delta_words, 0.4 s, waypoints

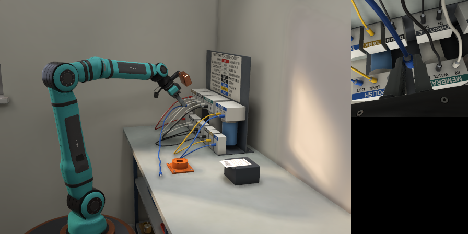R 43 396 1938, 60 78 16, -26 0 97, 13. Camera 623, 0 24 97, 100 0 0

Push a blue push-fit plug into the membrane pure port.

R right 92 down 24 away 39 cw 2 close 13
